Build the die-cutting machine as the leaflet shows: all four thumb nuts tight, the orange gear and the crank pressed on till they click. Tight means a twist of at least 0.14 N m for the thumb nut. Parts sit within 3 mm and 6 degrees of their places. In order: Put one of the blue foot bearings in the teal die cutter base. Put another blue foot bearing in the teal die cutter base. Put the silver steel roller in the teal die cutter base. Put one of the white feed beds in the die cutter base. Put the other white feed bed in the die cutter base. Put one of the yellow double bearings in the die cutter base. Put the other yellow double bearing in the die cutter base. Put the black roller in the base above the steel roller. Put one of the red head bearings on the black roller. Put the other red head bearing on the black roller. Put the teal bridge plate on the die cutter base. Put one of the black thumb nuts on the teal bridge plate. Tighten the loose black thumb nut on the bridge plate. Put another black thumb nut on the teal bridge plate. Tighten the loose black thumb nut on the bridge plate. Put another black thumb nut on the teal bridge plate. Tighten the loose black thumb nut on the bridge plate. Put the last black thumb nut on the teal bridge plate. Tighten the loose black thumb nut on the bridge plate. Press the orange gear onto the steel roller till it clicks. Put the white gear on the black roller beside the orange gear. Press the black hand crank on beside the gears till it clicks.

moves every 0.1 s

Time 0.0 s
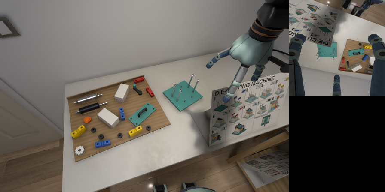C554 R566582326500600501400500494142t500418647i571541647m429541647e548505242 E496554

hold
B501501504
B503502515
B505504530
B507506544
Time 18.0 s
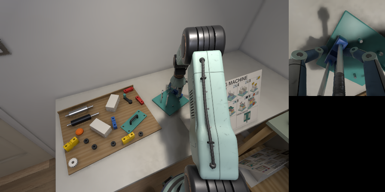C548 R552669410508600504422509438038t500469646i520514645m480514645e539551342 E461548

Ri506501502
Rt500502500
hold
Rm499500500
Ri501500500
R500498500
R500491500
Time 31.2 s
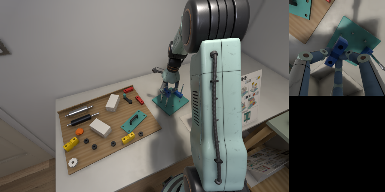C548 R531645389493600496578509562014t500478647i507509643m494509643e532530323 E461548

R500504500
R500505500
R500505500
R500504500
hold
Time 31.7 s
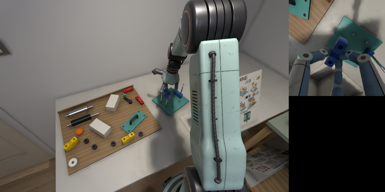C548 R531647389493600495578509563014t500478647i507509643m494509643e532531324 E461548

hold
R500509500
R500519500
R500528500500501500500
R499532500
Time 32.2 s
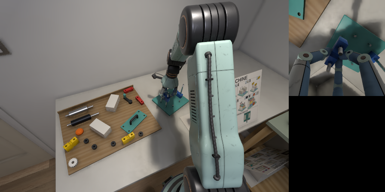C548 R531656389493600495578509562014t500478647i507509643m494509643e532534328 E461548

R499534500
R500532500500500500500
R500524500
R500515500t500511496i496494497m504494497
R500507500t500504499i499498499m501498499
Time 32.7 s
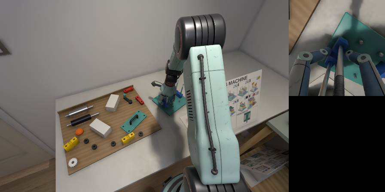C548 R531669389493600495578509562014t500478647i507509643m494509643e532542335 E461548

Rt500499500i501501500m499501500
R500500500t500497499i503502500m497502500
Rt500495499i504502500m496502500
Rt500492499i514504502m485505502
Rt500495500i514504503m485504503
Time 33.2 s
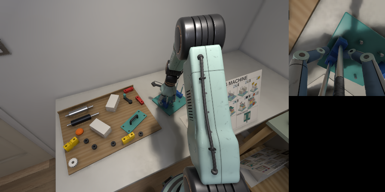C548 R531669389493600495578509562030t500471646i516513644m485513644e532542335 E461548

Rt500498500i511503503
Ri506501502m494501502
Ri503500501m497500501
hold
hold
R500492500
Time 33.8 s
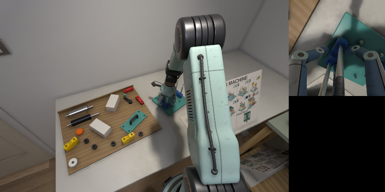C548 R531669389493600495578509562042t500470646i524514646m476515646e532542335 E461548

R500481500
R500465500
R500453500
R498449500
R494452500499498500500
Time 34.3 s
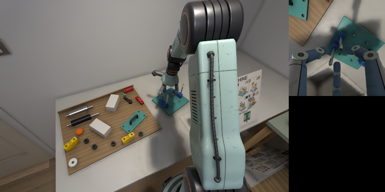C548 R530647389493600496578509562042t500470646i524514646m476515646e532532326 E461548

R481468499500494500500
R466486497501490500500t500494500i507504500m493503500
R454500495501486500500t500490500i510505500m490505500
R446505495501484500500
R443507494502483500500
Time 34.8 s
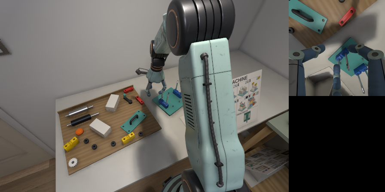C548 R508643387494600496562507578061t500461646i533519646m467519646e524529321 E461548

R443507494502483501500
R442507494502483501500
R443507494502483501500
R443507494502483501500
R443507494502483500500
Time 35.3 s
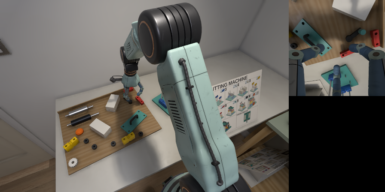C548 R477646384495600498533504594063t500460646i534519646m466520646e510533321 E461548

R443507494502483500500
R443507495501483501500
R443507495501483501500
R443507494502483500500
R443507494502483500500
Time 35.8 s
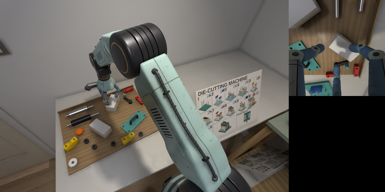C548 R446650381497600499501501600063t500460646i534519646m466520646e495543322 E461548

R443507494502483500500
R444507495502483500500
R444507495502483500500
R442508494501483500500
R444508494501484500500
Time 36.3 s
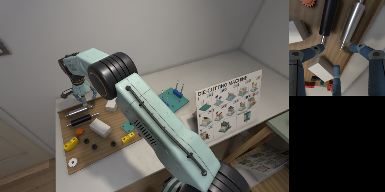C548 R415654378498600501469499595063t500460646i534519646m466520646e478561322 E461548

R449509495502485501500
R457510497502487501500
R473514498501492500500
R488517499500496500500
R496510500
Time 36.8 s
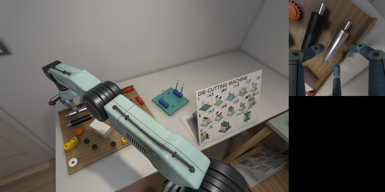C548 R399661377498600502454498589063t500460646i534519646m466520646e467586321 E461548

hold
hold
R500506502502501503500
R500514504503501504500
R500521503
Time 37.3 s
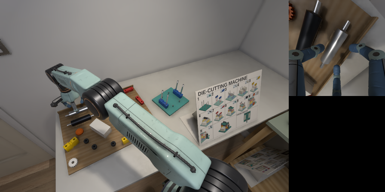C548 R399665378495600504455494589063t500460646i534519646m466520646e468584322 E461548

R500525502501500501500
R500522501
R500515500
R500509500
hold
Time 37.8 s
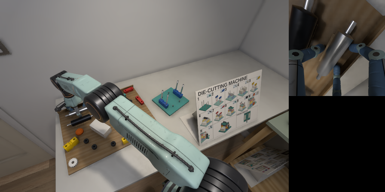C548 R399673378494600505455493589063t500460646i534519646m466520646e467589322 E461548

hold
Rt500504500i496498500m504498500
hold
Rt500504500
Rt500504500i496498500m504498500
Rt500499500i496498500m504498500
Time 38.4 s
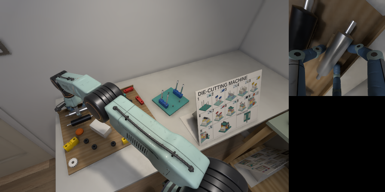C548 R399673378494600505455493589055t500464646i530517646m470517646e467588322 E461548

R500500500
Ri496498500m504498500
Rm504498500
Ri497498500
Ri497498500m503498500
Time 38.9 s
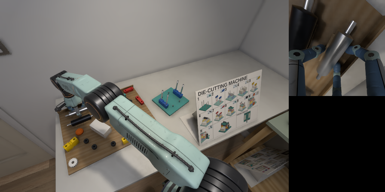C548 R399673378494600505455493589047t500463646i525515646m475514646e467588322 E461548

Ri497498500m503498500
Ri497498500m503498500
Ri497498500m503498500
Ri497498500m503498500
Ri496498500m504498500
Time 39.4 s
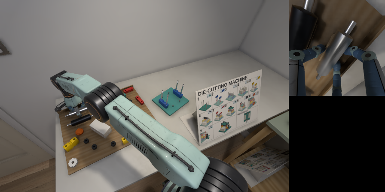C548 R399673378494600505455493589041t500463646i520512646m480512646e467588322 E461548

Ri496498500m501499500
Ri496498500m499501500
Ri496498500m498501500
Ri496497500
Ri496497500
Ri496497500
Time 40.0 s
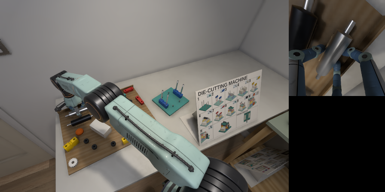C548 R399673378494600505455493589037t500463646i515510647m479512646e467588322 E461548

Ri495496499
Rt500505499i494495496m506497498
Rt500514496i483489489m517490492
Rt500522493i475483481m525485485
Rt500523491i476482480m523485484
Rt500524492i481483484m518486487
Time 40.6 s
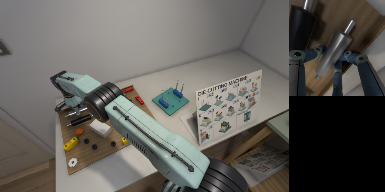C548 R399673378494600505455493589020t500466646i503508642m492508641e468589322 E461548

Rt500524491m516487488
hold
hold
R501491500
R505482501
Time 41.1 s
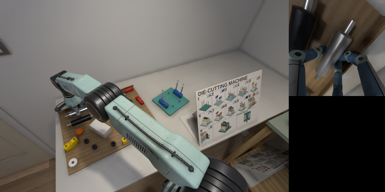C548 R399673378494600505455493589020t500466646i503508642m492508642e468588322 E461548

R518474503
R534470505499499500500
R549472508499498500500
R557478510499497499500
R562481510499497499500
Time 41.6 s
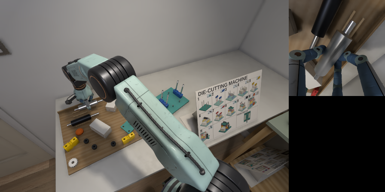C548 R419661382494600505452493588020t500466646i503508642m492508642e479562323 E461548

R562481510499497499500
R563481510498498499500
R563481511498498498500
R562482511499498498500
R562482511499497499500
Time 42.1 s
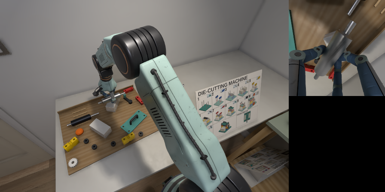C548 R453653387494600503448494586020t500466646i503508642m492508642e497544324 E461548

R563481510498497499500
R563481511499498498500
R562482511499498498500
R562482511499497499500
R562482511499497499500
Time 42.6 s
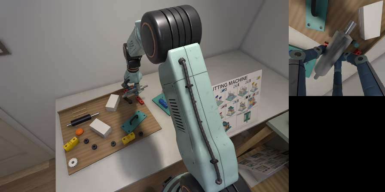C548 R487644393495600502444496583020t500466646i503508642m492508642e513534323 E461548

R562482511499498498500
R562482510498498498500
R561482510498497499500
R562482511
R560483511499498499500
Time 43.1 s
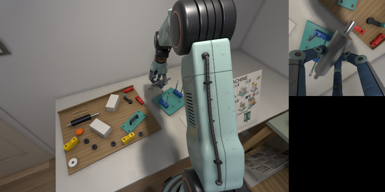C548 R521635398495600500440497580020t500466646i503508642m492508642e528530323 E461548

R554488509499498498500
R544495507499498498500
R527509505500499499500
R512521502
R503524500
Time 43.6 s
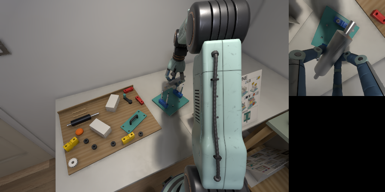C548 R540638401496600499438498579020t500466646i502507642m492507642e535533327 E461548

R500518500
R499509500
hold
R500498499
hold
hold
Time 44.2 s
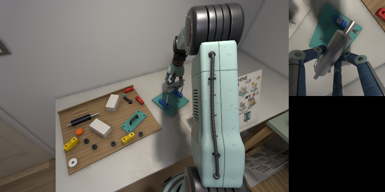C548 R540644401497600499438498579020t500466646i502507642m492507642e535535329 E461548

Ri484484486
R499501500500498499500
R497507501500497498500
R497516502500497499500
R498525501500498499500
R499529500
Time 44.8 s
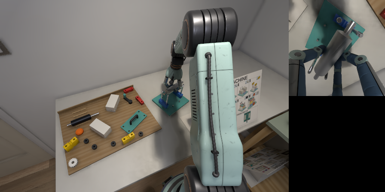C548 R540652402498600499435499576020t500466646i502507643m491508642e535538332 E461548

R500530500
R500527500
R500523499
R500517499
R500511499
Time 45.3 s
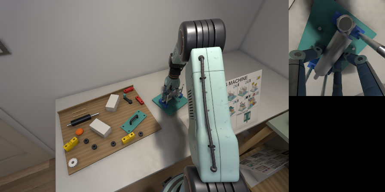C548 R540667402498600499435500576020t500465646i502507643m491508642e535546338 E461548

R500507500t500513496i491491493m509493494
R500503500500500500500t500501500i499500500m501500500
Rt500498500i502501500m498501500
Rt500496500i504502500m497502500
Rt500490500i516507501m485508502
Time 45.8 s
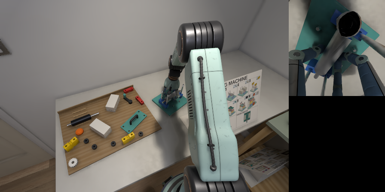C548 R540669402498600500435499576026t500462646i504509643m489509642e535547339 E461548

Rt500488500i529513502m481509503
Rt500493500i526510503m482508503
Rt500501500i516505502m489505502
Rt500507500m494502501
Rt500509500
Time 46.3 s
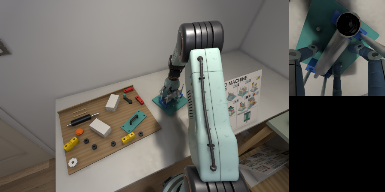C548 R540668402498600499435499576063t500455646i532519646m469519646e535547339 E461548

Ri501500500m498500500
hold
hold
R500492500
R500482500
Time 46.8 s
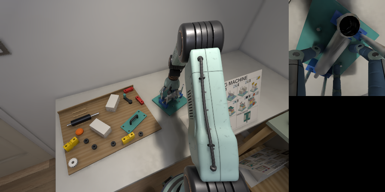C548 R540667402498600499435499576060t500461646i533519646m467519646e535546339 E461548

R500468500
R500456500
R499448500
R497446500
R488456499500498500500
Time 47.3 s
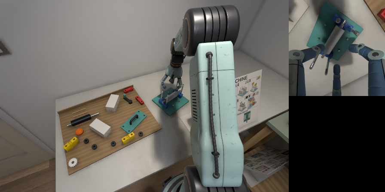C548 R539643402498600500435499576060t500462646i533519646m467519646e534535329 E461548

R477473497500495500500
R462492495499492500500
R450506494499490500500t500494500i506503500m494504500
R445513493500488500500t500486500i513507500m487508500
R443513492501488500500
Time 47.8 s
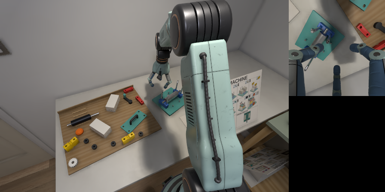C548 R518640399499600499424500565072t500456647i538522647m462522646e525533325 E461548

R443513492500488500500
R443513492500488501500m497502500
R444513492500488501500
R443513492500488500500
R443513492500489500500
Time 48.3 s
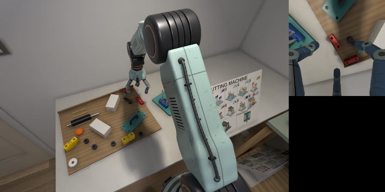C548 R487647395500600499411500546089t500448646i545526646m455526646e511538326 E461548

R443513492500489501500
R444513492501488501500
R445513493501488500500
R448512493500489500500
R455510494500491501500
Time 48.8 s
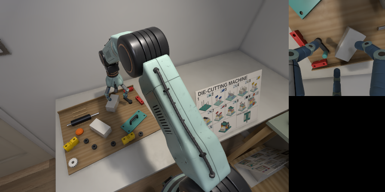C548 R457653391501600499404501527089t500448646i545526646m455526646e496549328 E461548

R466508496500493501500
R479505497500495501500
R490502498
hold
R500500500
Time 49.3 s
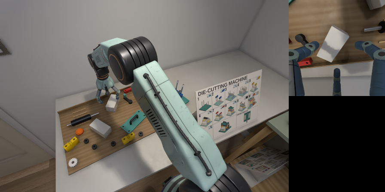C548 R446656390500600500402500519089t500448646i545526646m455526646e491553328 E461548

hold
R500502501
R502507503
R503512504501500499500
R502518503
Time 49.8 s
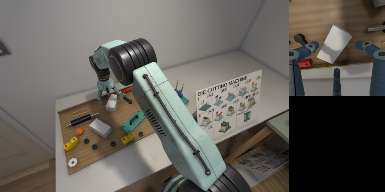C548 R447659391500600500402500519089t500448646i545526646m455526646e491555329 E461548

R501521501
R500519500
R500513500
R500507500
hold
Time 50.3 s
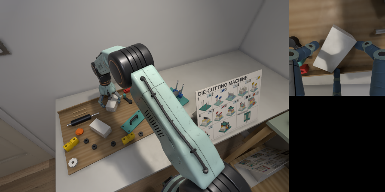C548 R447667391500600500402500519089t500448646i545526646m455526646e490560331 E461548

hold
Rt500505500i495497500m505497500
hold
Rt500505500
Rt500505500i496497500m504497500
Rt500505500i496498500m504497500
